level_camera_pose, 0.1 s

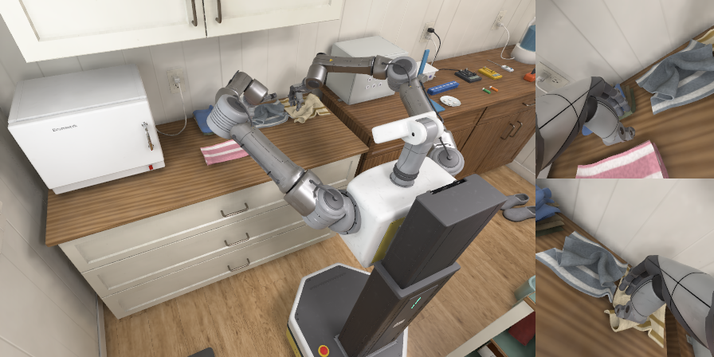R 156 829 1327, -1 100 3, -42 -3 91, 29, tips 15 28 134, 25 73 135, 7 73 135, -11 74 131. L -75 830 1209, -3 100 4, 53 5 -85, 32, tips 15 -27 134, 25 -74 135, 6 -75 135, -11 -75 131. Base. Camera 1375, 2 71 71, 100 -3 0
R539707582499600503458497591029t500500500i500500500m500500500r500500500 L481707552497600504553505415032t500500500i500500500m500500500r500500500 B500500500

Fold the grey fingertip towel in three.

R537710584498600504458495591029i500499500 L485710558497600505554506416032m500500499r500501500
